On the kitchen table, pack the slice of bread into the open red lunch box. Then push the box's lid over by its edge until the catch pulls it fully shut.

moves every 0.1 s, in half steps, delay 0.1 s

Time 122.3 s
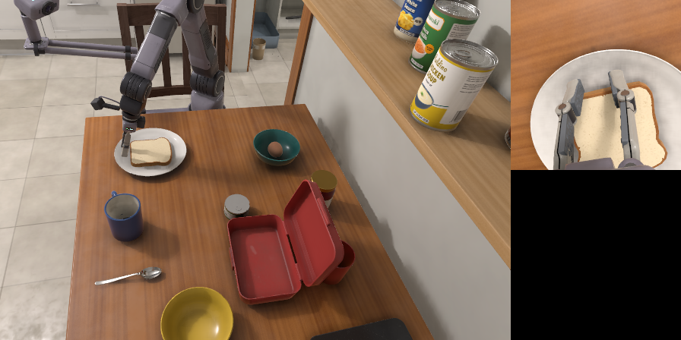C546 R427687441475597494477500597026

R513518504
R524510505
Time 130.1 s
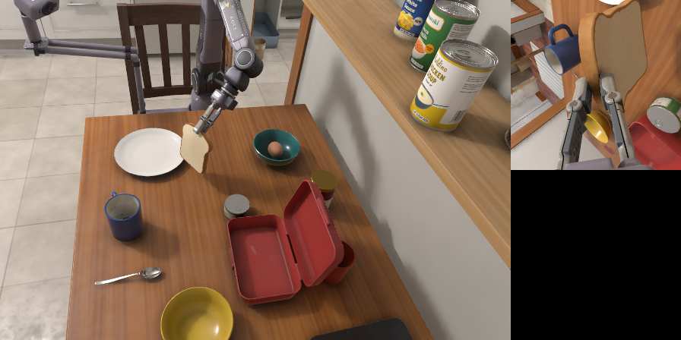C546 R482654427450570448548572551009

R543490433498462499500
R546494428498462501500
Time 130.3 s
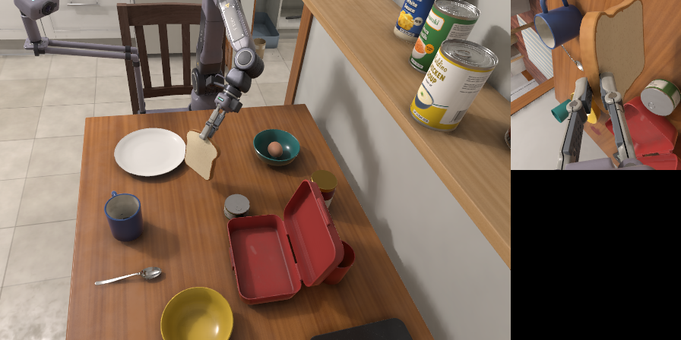C546 R487653420459570441540572557009

R550498423498460501500
R553500418498460501500
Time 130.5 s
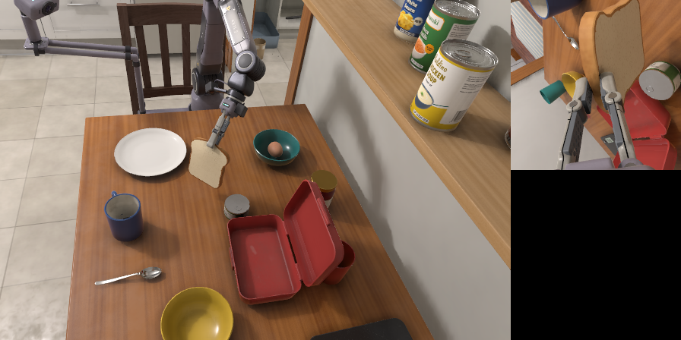C546 R492652412467569435531573561009

R557504413496462501500
R558506409496462501500
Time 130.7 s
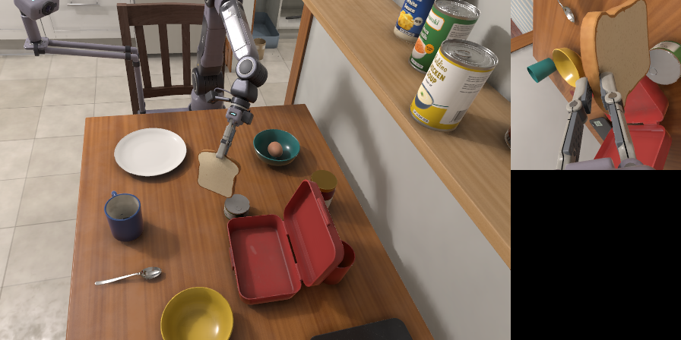C546 R498652403477568431522573565009

R559508407496462501500
R561508407496462501500
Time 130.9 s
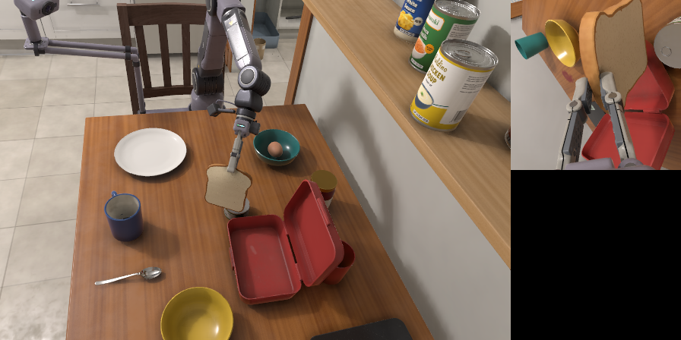C546 R504653393487567427512574566009

R558508411496466499500
R552508417496468499500
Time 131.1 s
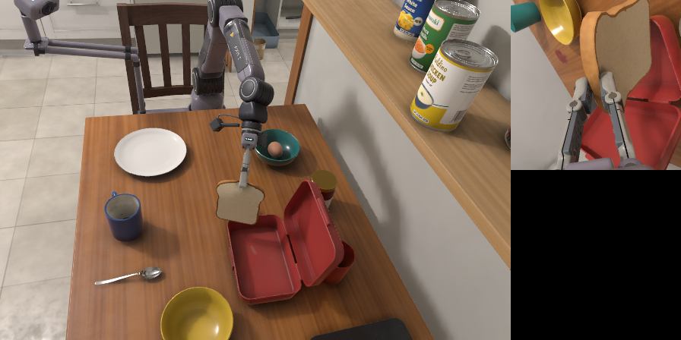C546 R511654383497566425503575566009

R544508430496472501500
R538506442496476501500
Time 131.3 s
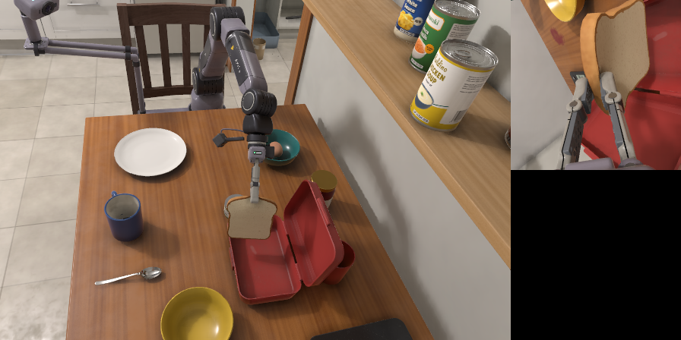C546 R516655374506566425496575565009

R529504458498482499500
R519502472498488499500
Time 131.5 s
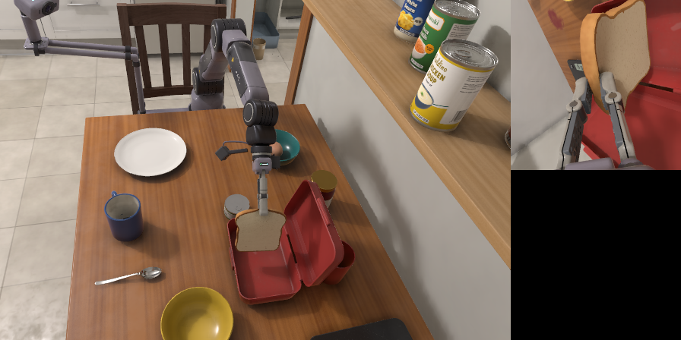C546 R520656369511565425490576564009

R508500486
hold
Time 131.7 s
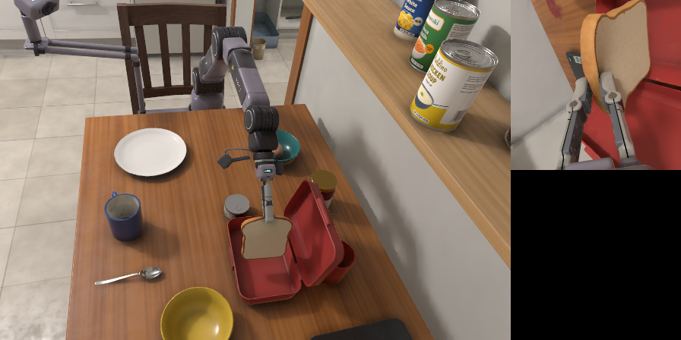C546 R521656366514564425488576563009

hold
hold
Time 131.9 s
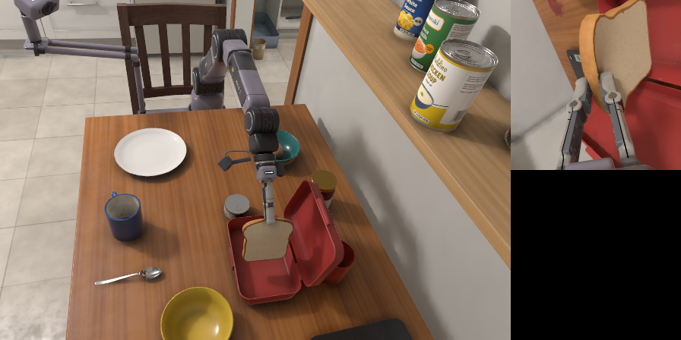C546 R521656366514564425488577563009

R502516492
R504534480
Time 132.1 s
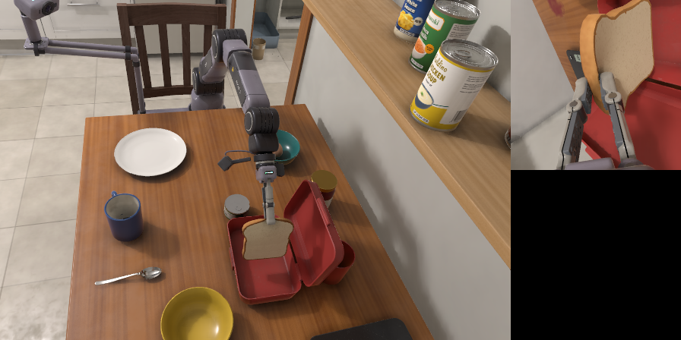C546 R521656366514564425488577563009

R507550471
R505558470
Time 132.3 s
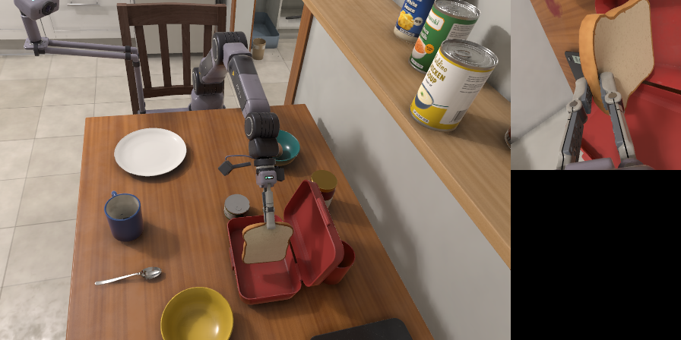C546 R522661363514564425488577563009

R501558488502500501500
R498554508506500502500
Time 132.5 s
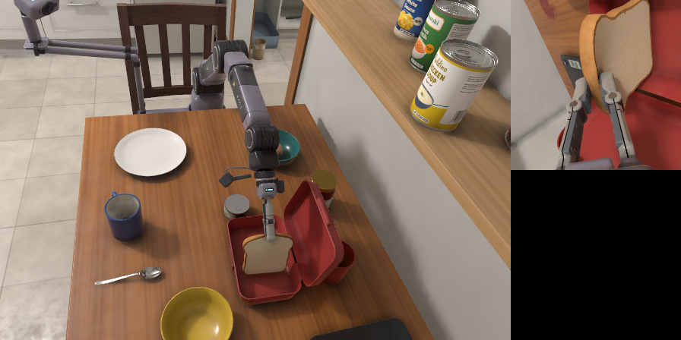C546 R522667360514564425488576563009

R496548526508500502500
R494546534512500501500
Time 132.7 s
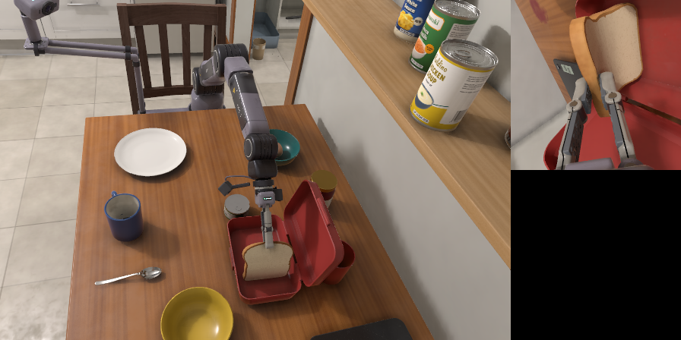C546 R522673362514566427488575565009

R494544534514500502500
R494544527516500503500
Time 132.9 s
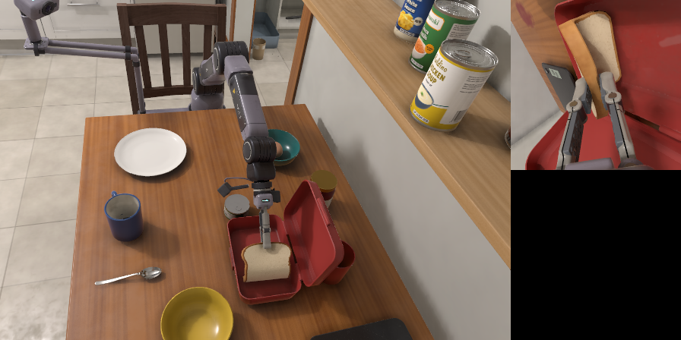C546 R521678366513570430487572569009

R496538520514500502500
R496532513512500503500
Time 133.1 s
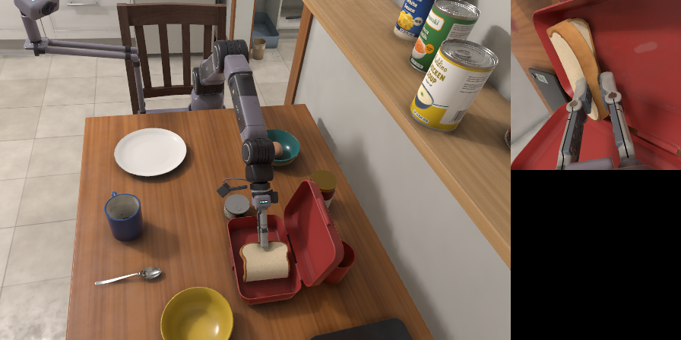C546 R521682369513574434487568573009

R498518506508500502500
hold
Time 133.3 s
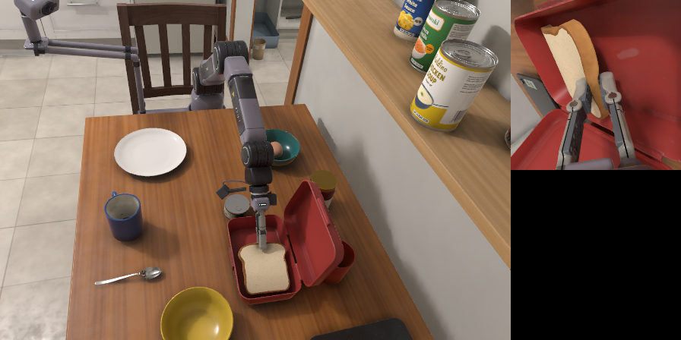C546 R521685370512576436486565575009

hold
hold
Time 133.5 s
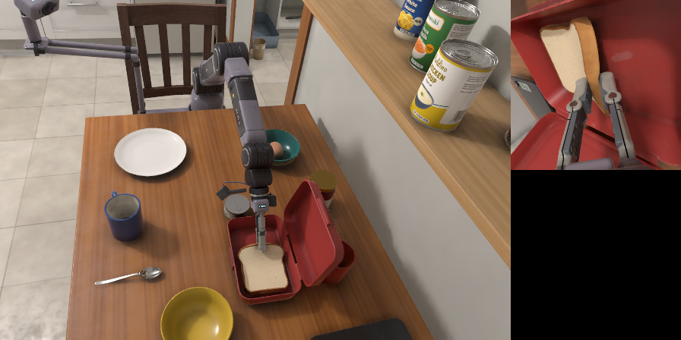C546 R521685370512577437486564575009

R500500500500500500533
hold
hold
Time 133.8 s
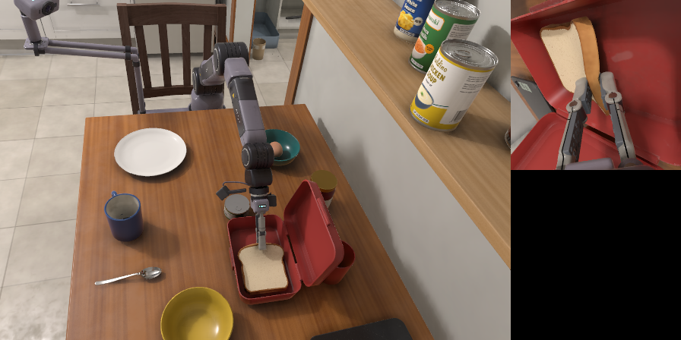C546 R521685370512577437486564575014

hold
hold
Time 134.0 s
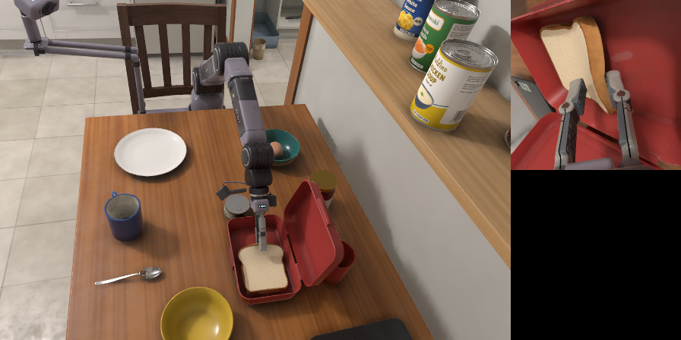C546 R521685370512577437486564575030

hold
hold
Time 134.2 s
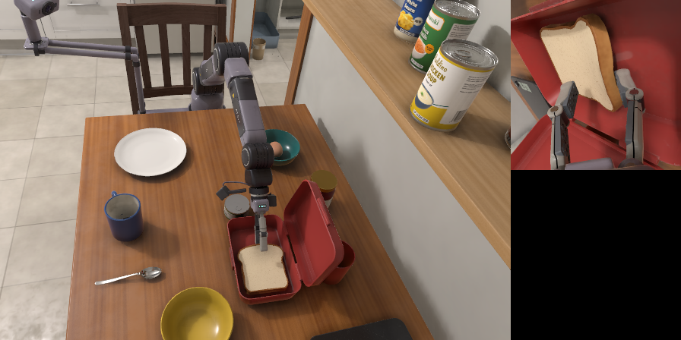C546 R521685370512577437486564575042

hold
R500498506
R497492518
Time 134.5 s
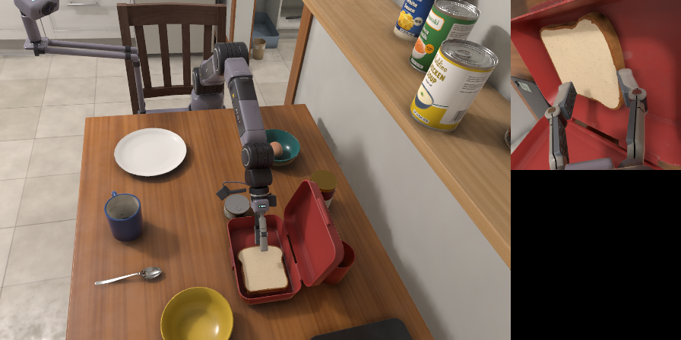C546 R521685370512577437486564576042

R495480524
R495464524498500499500
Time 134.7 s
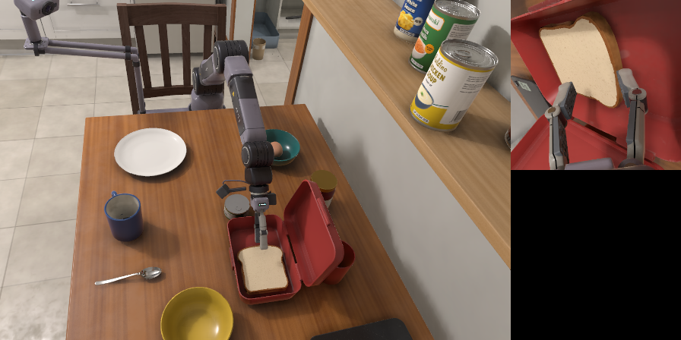C546 R520684372512577437486564575042

R496456520
R497456516498500499500
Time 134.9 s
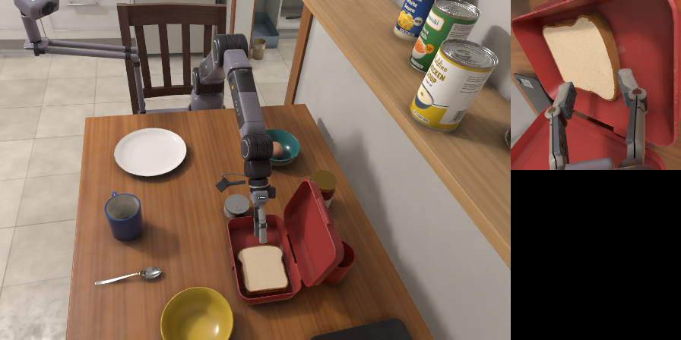C546 R520680375512576436486565575042

R499468510
hold
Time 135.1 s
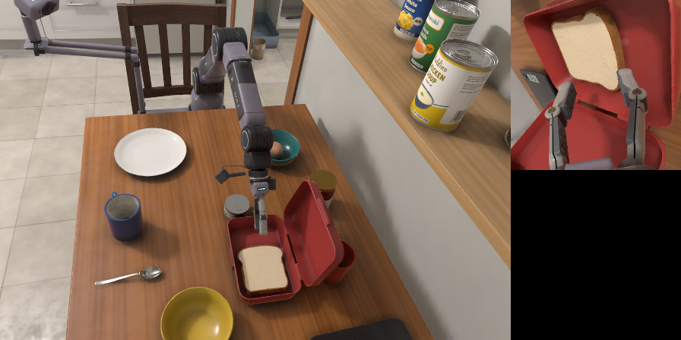C546 R519675376512576436486565574042

R499498502
hold
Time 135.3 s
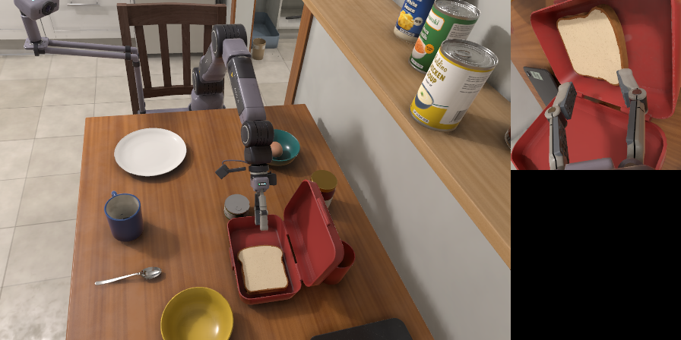C546 R520674376512576436486565574042

R500500500
R505492506498498499497
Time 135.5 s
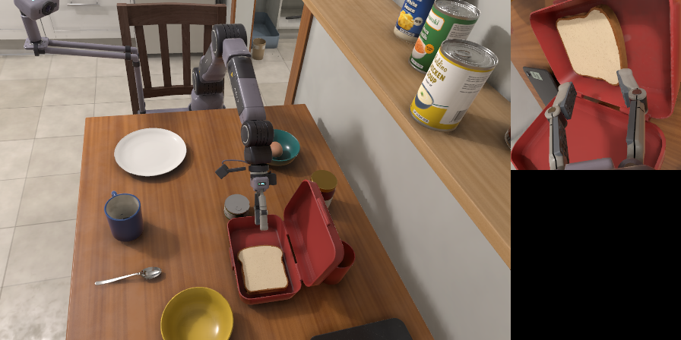C546 R519674377512576436486565574042

R511480518496496499500
R523462534494492498491
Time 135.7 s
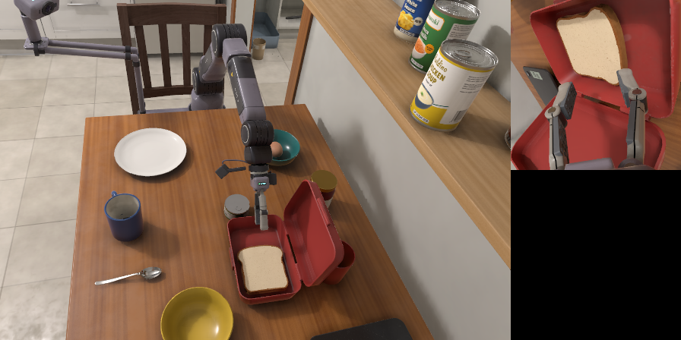C546 R520673378513575435486566574040

R535446550492488498500
R541434560492488498491
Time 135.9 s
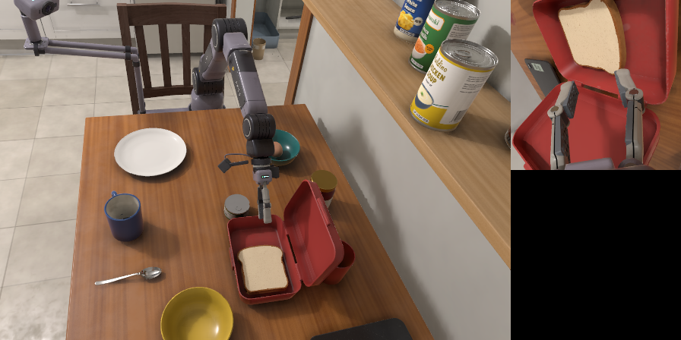C546 R523669382516573434484568572033

R545428567490486497500
R556434565490486497485
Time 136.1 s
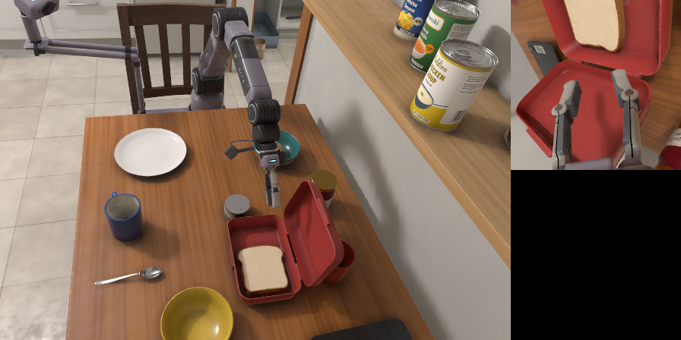C546 R528661389519571432481570569027

R572444559492488498500
R588466543494492498483
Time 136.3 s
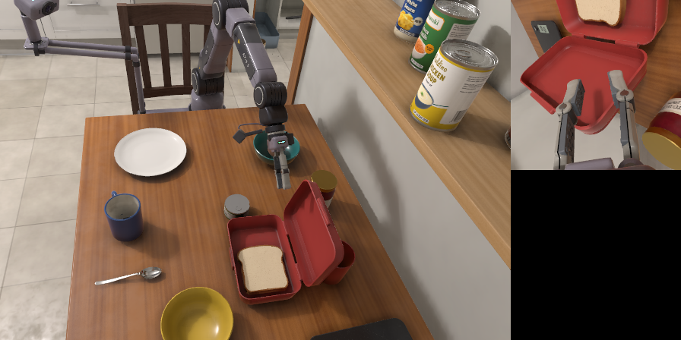C546 R534654395524568431478573565020

R595496518498496499500
R586516486500498500491
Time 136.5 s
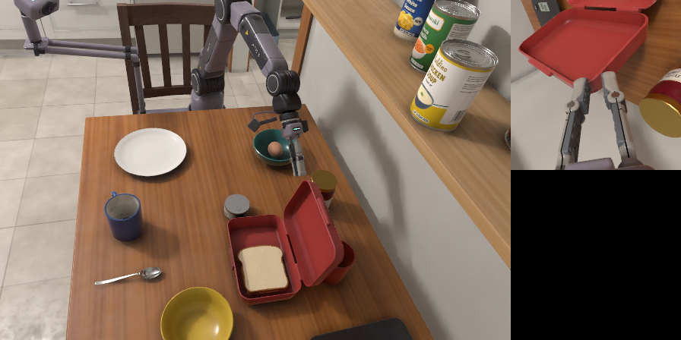C546 R544651399526567430477574563005

R559524457
R528522440
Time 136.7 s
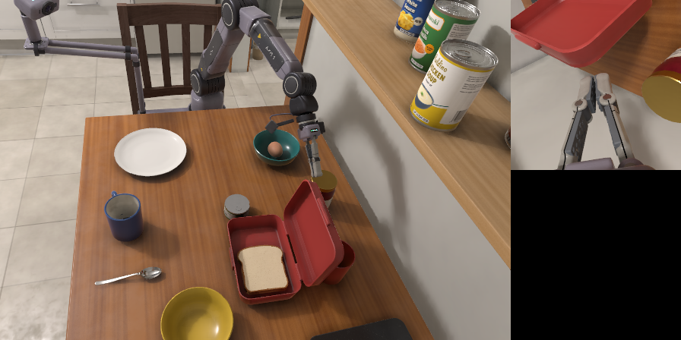C546 R553654397526567431477574563000

R500514435
R478502448
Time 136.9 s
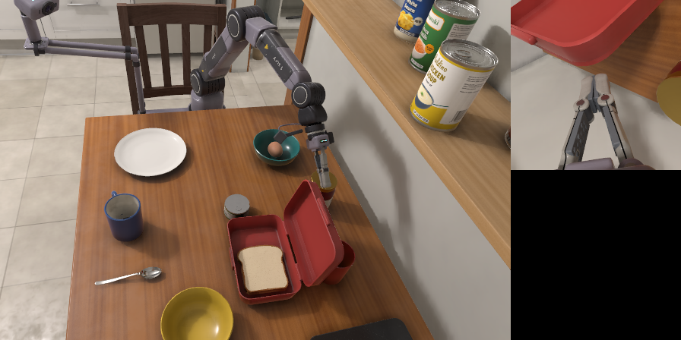C546 R555656390526567431477574563000

R460488465
R448482478
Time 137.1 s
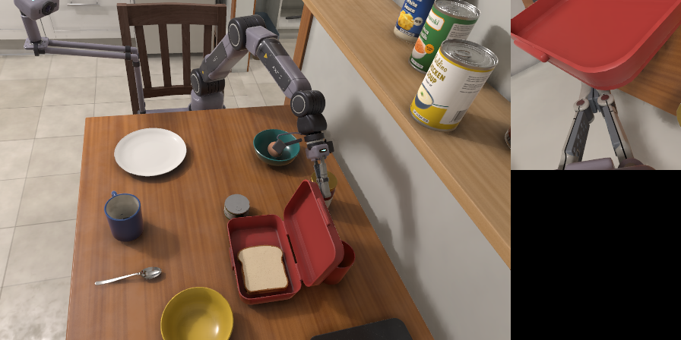C546 R551656385526567431477574563000

R444482485
R443486489
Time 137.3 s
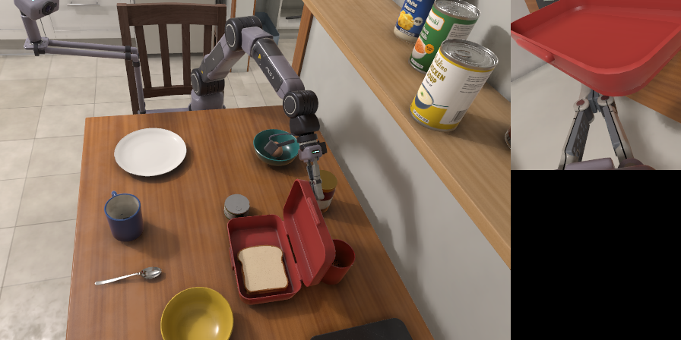C546 R546653383526567431477574563000

R443490489
R441496489
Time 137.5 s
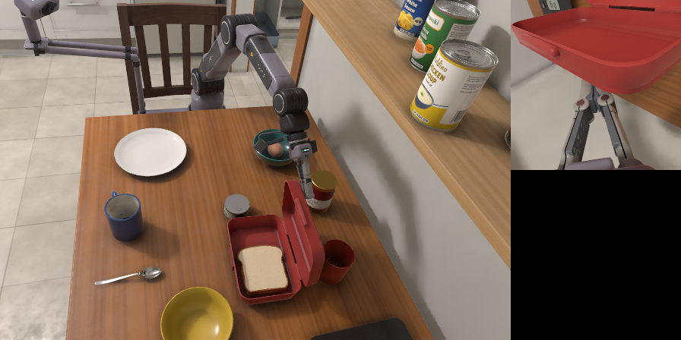C546 R539652382526567431477574563000

R441504489
R445510490
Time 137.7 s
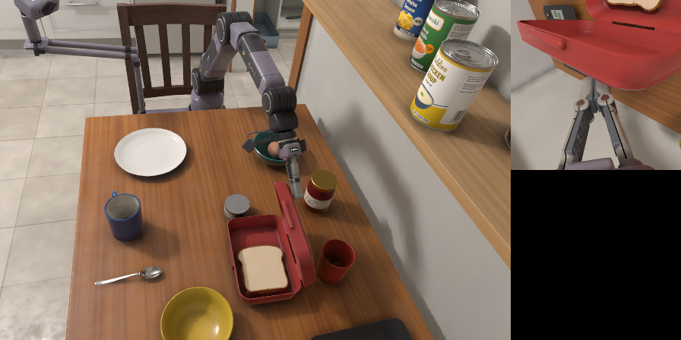C546 R533652381526567431477574563000

R448512491
R462510493
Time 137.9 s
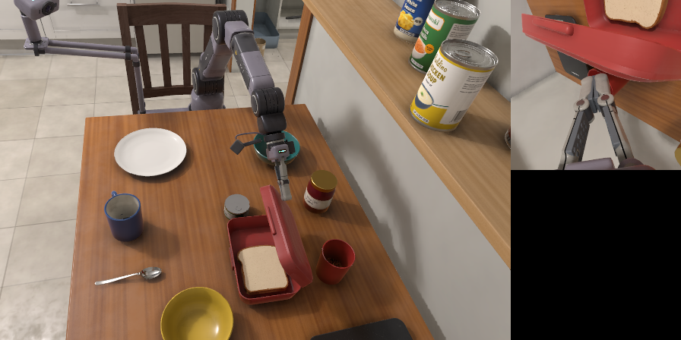C546 R527653379526567431477574563000

hold
R496502499
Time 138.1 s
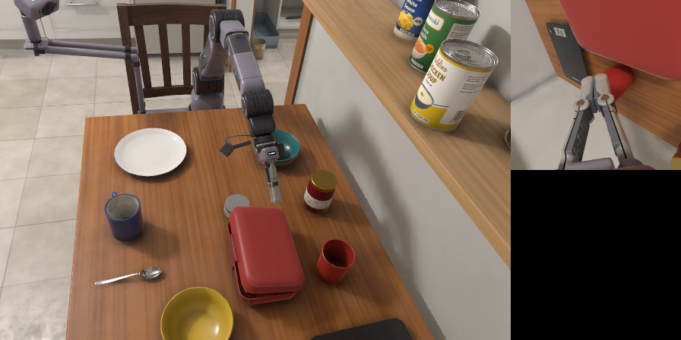C546 R524654379526567431477574563000

R500500500
hold
R500496508500500500540
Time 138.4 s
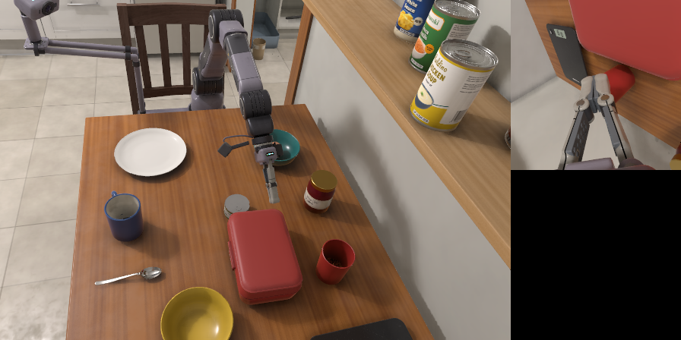C546 R524654379526567431477574563000

R495490524500500500540
R491482545500500500540
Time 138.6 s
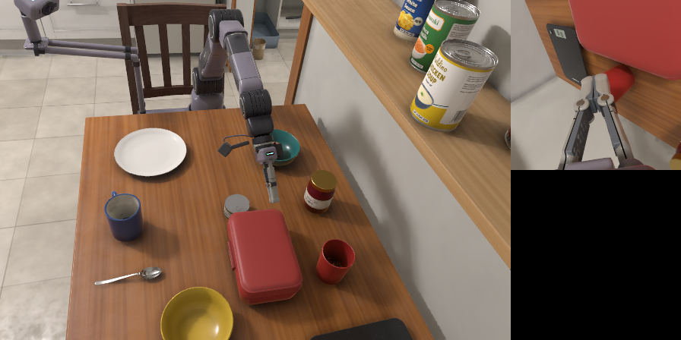C546 R524654380526567431477574563000

R489474566500500500540
R486468577500500500540
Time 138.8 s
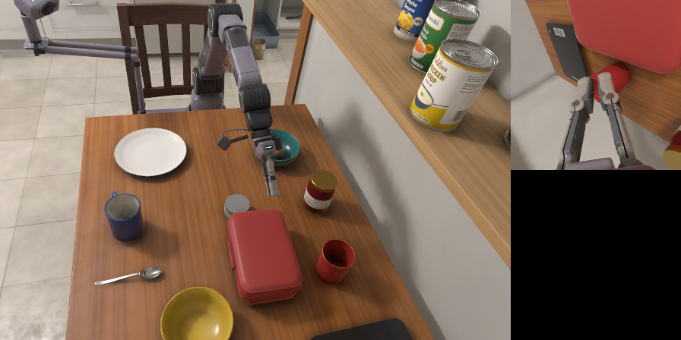C546 R523651386526567430477574563013

R485468579500500500540
R489474566500500500540
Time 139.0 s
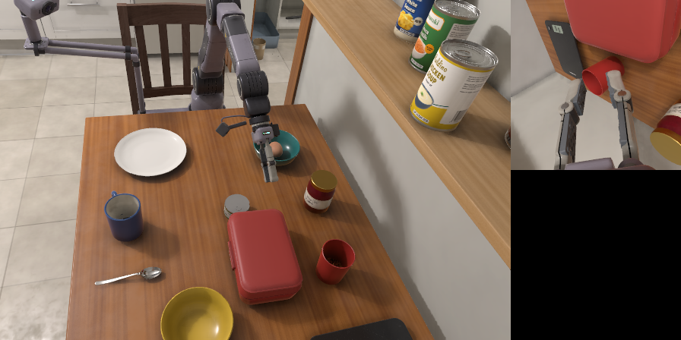C546 R521648394526567430477575563031

R492480548500500500540
R493488529502500501540
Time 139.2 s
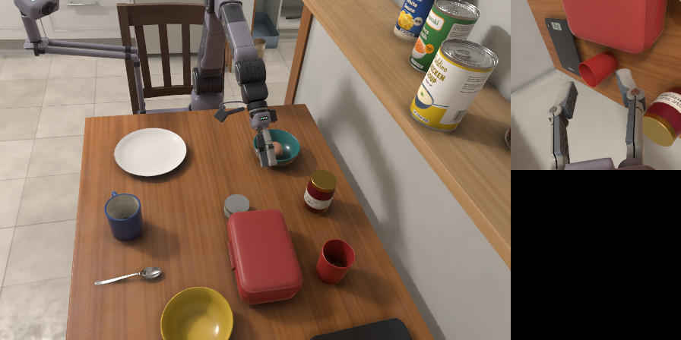C546 R520645401526566430477575562049

R497496512502500501539
R499498502
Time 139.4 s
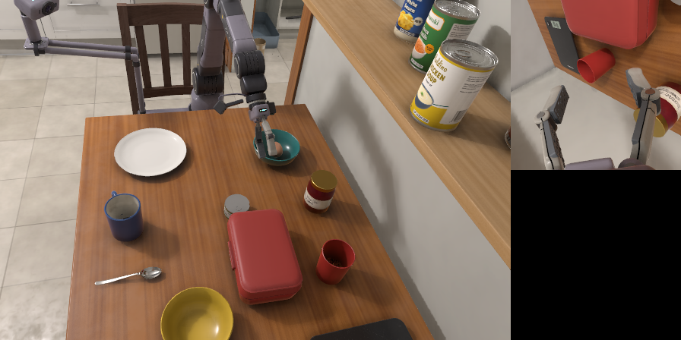C546 R519644403526567431477574563067

hold
hold
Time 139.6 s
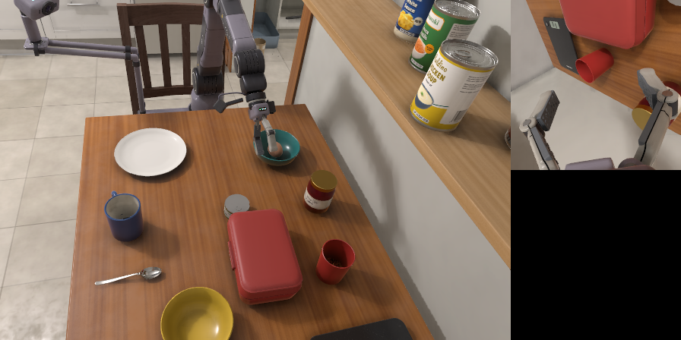C546 R519644404526567431477574563084

hold
hold
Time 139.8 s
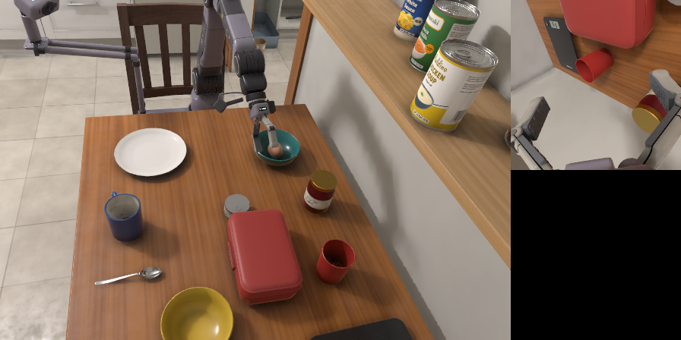C546 R519644404526567431477574563092

hold
hold
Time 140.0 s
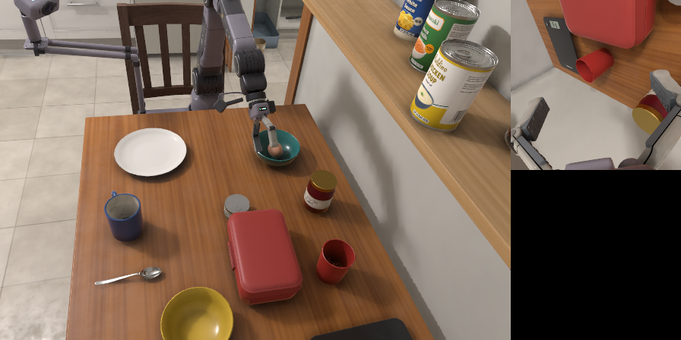C546 R519644403526567431477574563092

hold
hold
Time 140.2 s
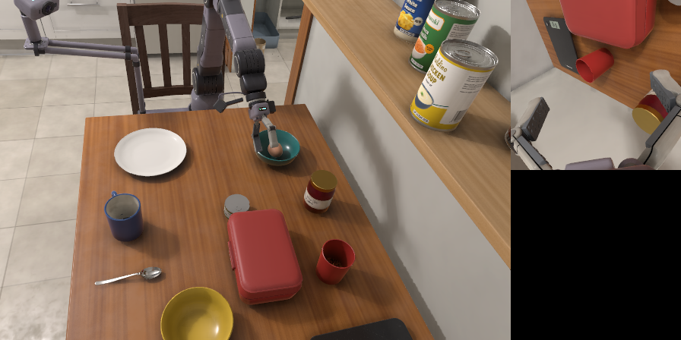C546 R519644403526567431477574563092

hold
hold
